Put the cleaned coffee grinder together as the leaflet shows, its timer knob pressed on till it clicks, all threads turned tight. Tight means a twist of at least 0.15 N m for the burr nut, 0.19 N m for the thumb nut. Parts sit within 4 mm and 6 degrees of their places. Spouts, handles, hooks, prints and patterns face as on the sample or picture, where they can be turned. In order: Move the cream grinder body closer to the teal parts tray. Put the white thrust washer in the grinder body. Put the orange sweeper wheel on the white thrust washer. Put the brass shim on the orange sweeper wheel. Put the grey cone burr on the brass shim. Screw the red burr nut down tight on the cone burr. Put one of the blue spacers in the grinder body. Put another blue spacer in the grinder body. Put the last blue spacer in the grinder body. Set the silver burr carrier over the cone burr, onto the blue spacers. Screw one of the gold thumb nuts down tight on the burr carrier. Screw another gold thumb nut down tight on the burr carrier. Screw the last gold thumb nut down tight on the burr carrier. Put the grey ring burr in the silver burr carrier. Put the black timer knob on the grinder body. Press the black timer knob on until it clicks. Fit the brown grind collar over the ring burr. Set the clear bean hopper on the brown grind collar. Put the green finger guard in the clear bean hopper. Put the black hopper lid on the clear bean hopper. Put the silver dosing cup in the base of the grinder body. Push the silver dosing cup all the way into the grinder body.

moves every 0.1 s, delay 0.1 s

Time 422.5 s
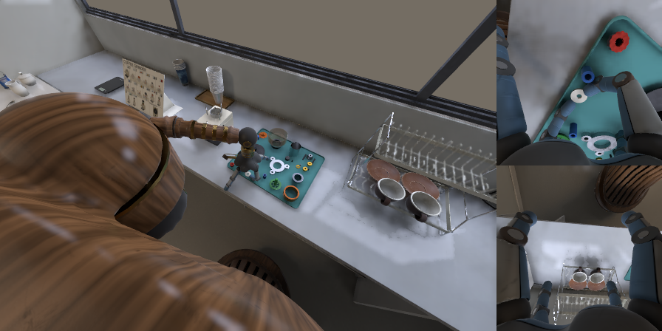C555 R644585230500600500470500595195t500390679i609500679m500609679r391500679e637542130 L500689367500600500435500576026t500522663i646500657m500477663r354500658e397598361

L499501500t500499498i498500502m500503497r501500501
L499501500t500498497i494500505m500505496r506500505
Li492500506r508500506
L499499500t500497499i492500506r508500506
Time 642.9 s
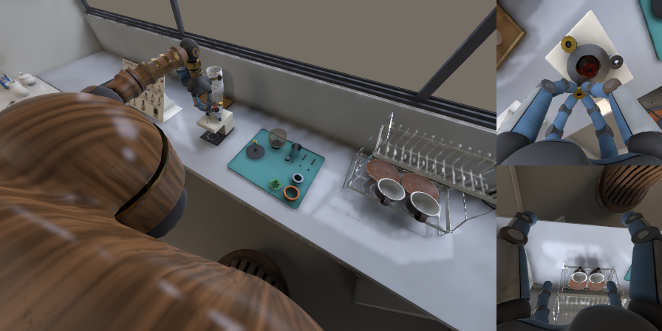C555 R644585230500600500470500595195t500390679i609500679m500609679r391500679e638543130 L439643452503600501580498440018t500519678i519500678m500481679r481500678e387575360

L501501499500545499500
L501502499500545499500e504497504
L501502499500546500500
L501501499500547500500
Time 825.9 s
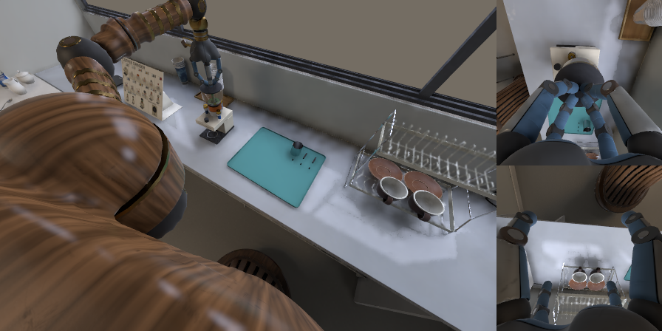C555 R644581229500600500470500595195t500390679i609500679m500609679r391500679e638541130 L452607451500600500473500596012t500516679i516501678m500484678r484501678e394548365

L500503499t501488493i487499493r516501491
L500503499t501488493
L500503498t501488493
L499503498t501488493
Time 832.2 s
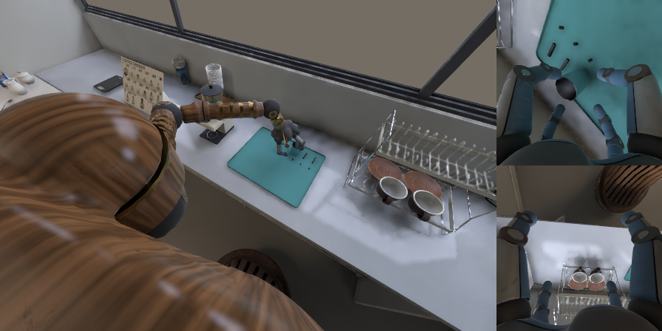C555 R643582229500600500470500595195t500390679i609500679m500609679r391500679e637541130 L559671401550587504445535424097t500558679i559500679m500441678r442500678e423600373

L499508499
L499506499
hold
hold
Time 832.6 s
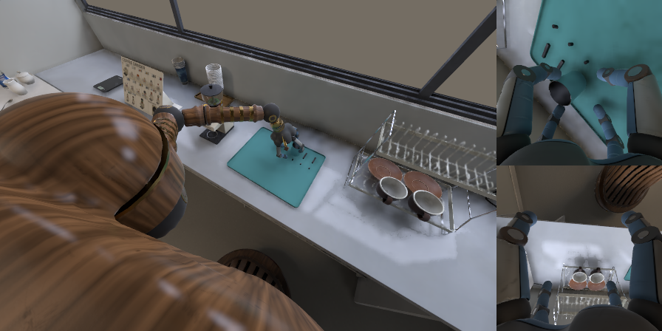C555 R643582229500600500470500595195t500390679i609500679m500609679r391500679e637541130 L559675402550587505445535424097t500558679i559500679m500441678r442500678e424602373

L499499499t500498500i498500500m500502500r502500500
Lt500492500i492500500m500508500r507500500
Lt500489500i489500500m500511500r511500500
Lt500489500i489500500m500511500r511500500
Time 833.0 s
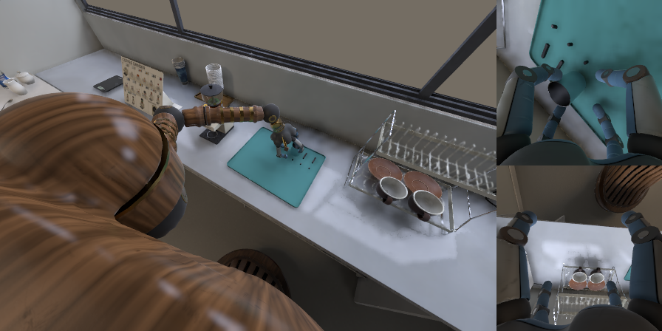C555 R643582229500600500470500595195t500390679i609500679m500609679r391500679e637541130 L559675401550587505446535424084t500551679i553500679m500448679r448500678e424602373

Lt500489500i501500500r511500500
L498500500t500489501m500498500r511500501
Lt500496501r510500501
Lt500496500i501499500r505500500
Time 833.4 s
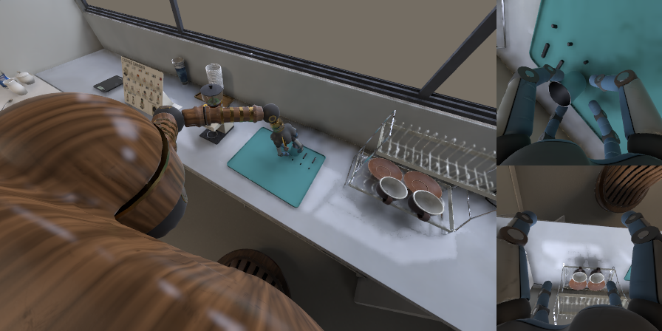C555 R643582229500600500470500595195t500390679i609500679m500609679r391500679e637541130 L559675401550587505446535424070t500538679i554501679m499448679r461500679e423602373

Lt500498499i497499500m501504500
Lt500493497i491500498m501511498r506500497
Lt500490496i484500496m500517496r512500495
Lt500489496i481499495m500519494r515500494
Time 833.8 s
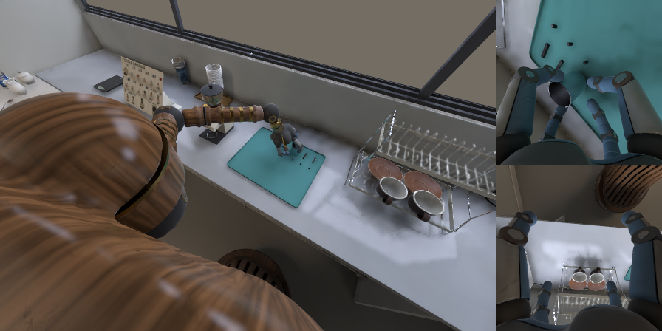C555 R643582229500600500470500595195t500390679i609500679m500609679r391500679e637541130 L559675402550587505446536424059t500531677i550502678m498452679r468500676e423602373

Lt500493497
Lr505500498
Lr501500499
Li487496496
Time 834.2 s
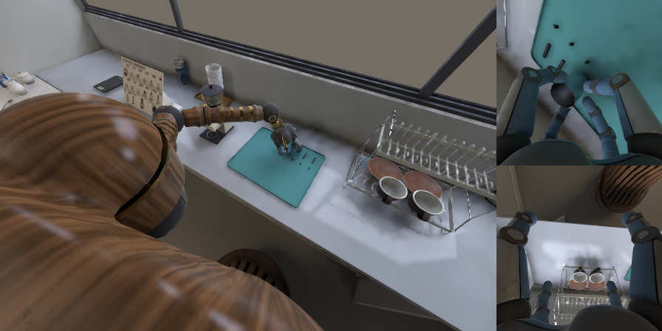C555 R643582229500600500470500595195t500390679i609500679m500609679r391500679e637541130 L560674402550586505446536424049t500524674i547504677m495456677r478500672e423602373

hold
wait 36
L498499499e502495503
L498495499
L498491499m506513496
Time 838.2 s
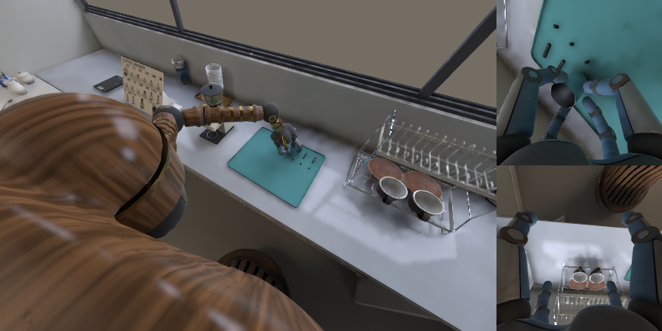C555 R643582229500600500470500595195t500390679i609500679m500609679r391500679e637541130 L559673402550586505446536424048t500524674i546505677m494457677r478500672e423600373

L499487500
L499485500
L499487499
L499492499
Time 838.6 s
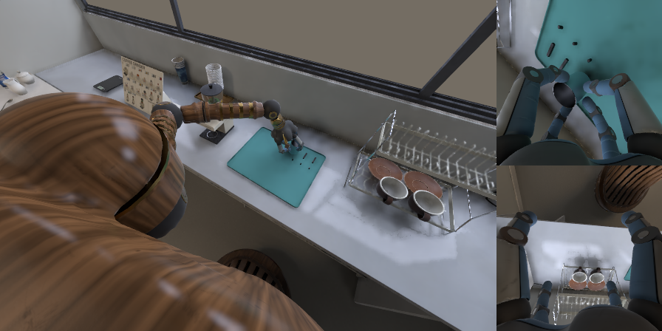C555 R643581229500600500470500595195t500390679i609500679m500609679r391500679e637541130 L559668401550587505446535424046t500524674i545507677m493459677r478500672e423598374

hold
L499499500
hold
hold
hold
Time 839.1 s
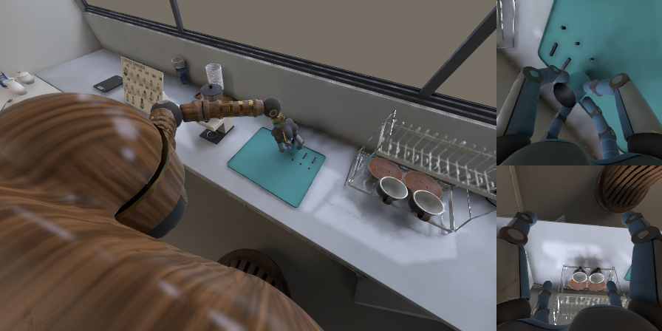C555 R643581229500600500470500595195t500390679i609500679m500609679r391500679e637541130 L559667401550587505445535424046t500524674i545507677m493459677r478500672e423598374

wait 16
L497495497
L493491492
L486489485e487494497
L480491479e480495494
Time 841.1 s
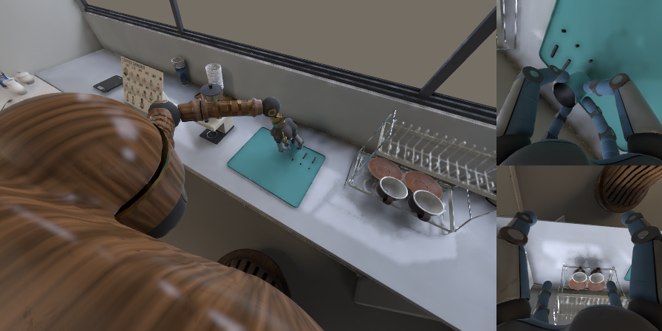C555 R643582229500600500470500595195t500390679i609500679m500609679r391500679e637541129 L556664398550587505446535424046t500524674i545507677m493459677r478500672e419596373

L474494474e474499490
L470497470e471502486
L468498470e470502484
L469498470e471500484
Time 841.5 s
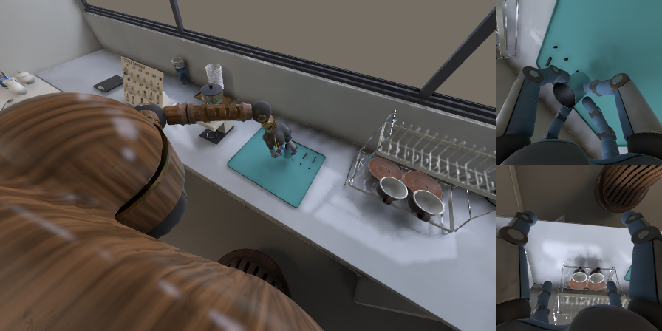C555 R643582229500600500470500595195t500390679i609500679m500609679r391500679e637541130 L544663386550586505446536424046t500524674i545507677m493459677r478500672e406596367

L472499472
L476498476
L483499482
L489499488
